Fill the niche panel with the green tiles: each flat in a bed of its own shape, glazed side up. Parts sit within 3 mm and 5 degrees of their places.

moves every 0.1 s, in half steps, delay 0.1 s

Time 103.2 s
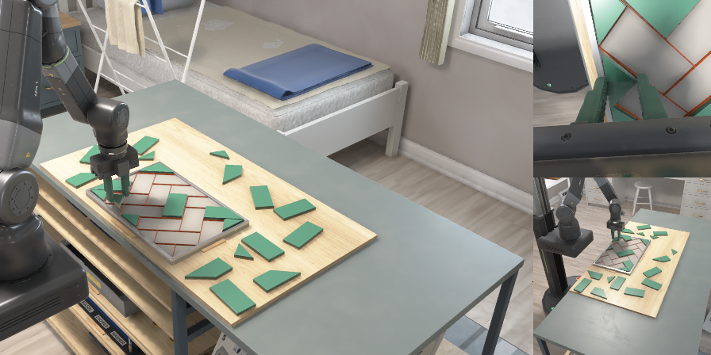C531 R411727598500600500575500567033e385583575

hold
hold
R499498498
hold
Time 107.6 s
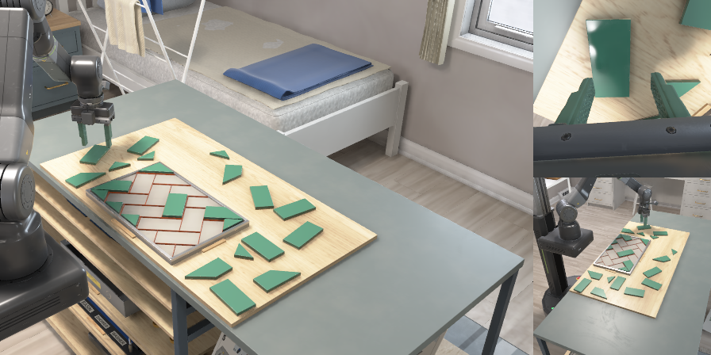C531 R382727669500600499598500482062e366602607

R494504513
hold
R499498498500500500500
R501498497
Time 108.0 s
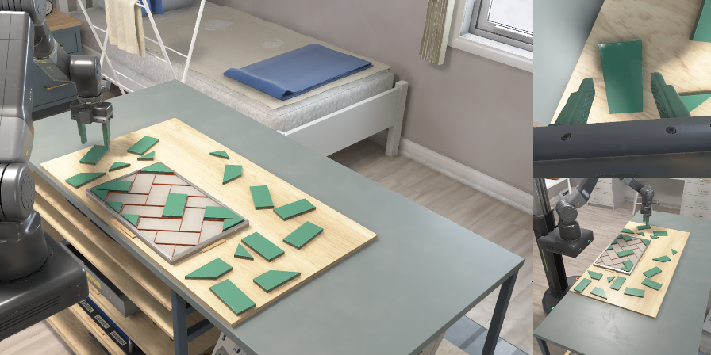C531 R381728672500600500598500479062e366604608

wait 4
R501496497
hold
hold
hold
R500516496
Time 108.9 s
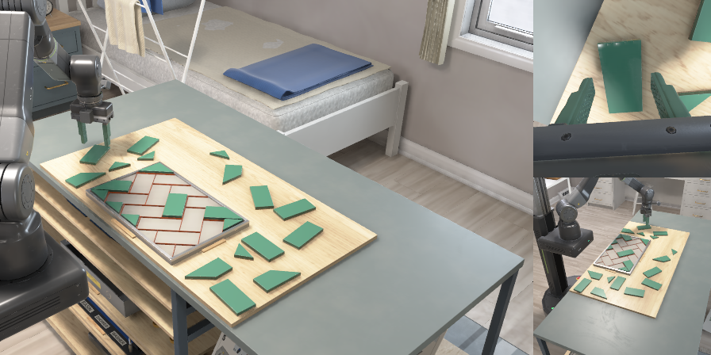C531 R381728672500600500598500479062e366603608

R500530496
R501534497
R500524500
R501516497
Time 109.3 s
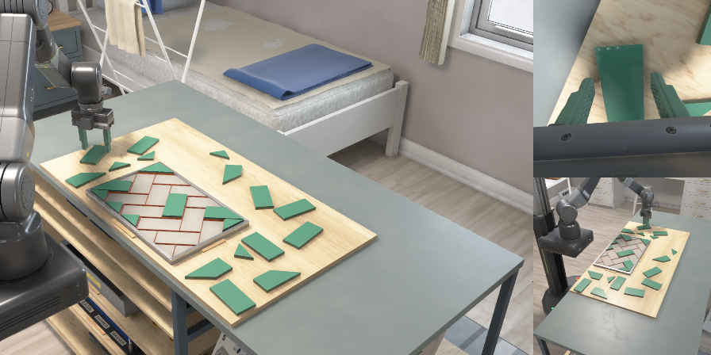C531 R381734672500600500598500479062e366606610

R499506498
hold
hold
R501498497500500500483
hold
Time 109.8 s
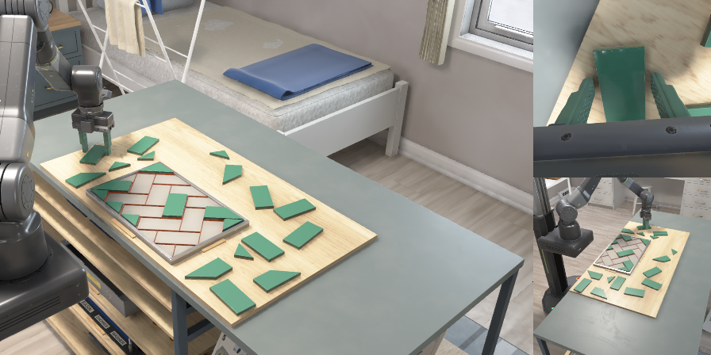C531 R381735672500600500598500479062e366607612

hold
hold
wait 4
R499482498
R500464496500502500500
